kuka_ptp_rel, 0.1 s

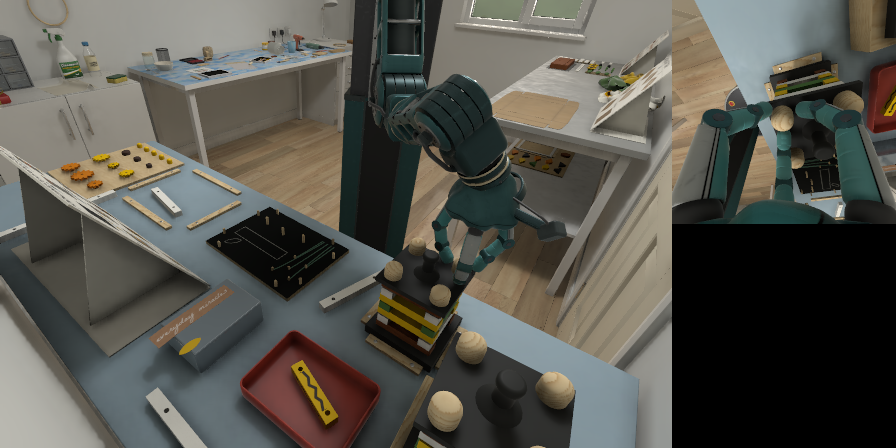R joints -16 24 87 43 -108 102, 469 185 148, 0 0 -100, 33 -94 0, 33, tips 0 -25 153, 21 12 153, -22 13 152. Torso joints 798. Base. Camera 900 75 501, -80 -16 -58, -23 97 3

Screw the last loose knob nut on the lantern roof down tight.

PTP_REL {A1 0.05, A2 0.00, A3 -0.01, A4 0.02, A5 -0.02, A6 -0.03}
GRIP(21.4)
SET_index({index_x -1.0, index_y -0.6, index_z 0.0})
